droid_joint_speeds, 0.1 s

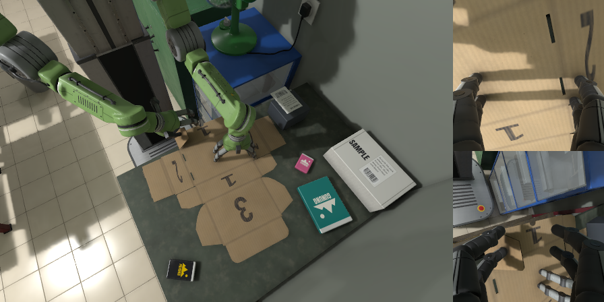R joints -31 -46 72 55 63 -87 -32, 279 96 77, -16 59 -79, 22 81 55, 66, tips 18 -41 147, 18 41 147, -18 41 147, -18 -42 147. L joints 2 -8 27 71 35 -110 -82, 451 212 15, 1 0 -100, 42 91 0, 126, tips 18 75 147, 18 -75 147, -18 -75 146, -18 74 147. Torso joints 827. Base. Camera 726 -10 799, -35 23 -91, 51 86 2

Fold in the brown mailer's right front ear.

[-0.16, 0.36, -0.28, -0.25, -0.09, 0.31, -0.10, 0.48, 0.000, 0.000, 0.000, 0.000, 0.000, 0.000, 0.000, 0.000, 0.000, 0.000, 0.000, 0.000, 0.00, 0.00, 0.00, 0.00, 0.00, 0.00, 0.00, 0.06, 0.000, 0.000, 0.000, 0.000, 0.011, -0.004, 0.000, 0.000, 0.000, 0.000, -0.001, -0.010, 0.000, 0.000, 0.000, 0.00]
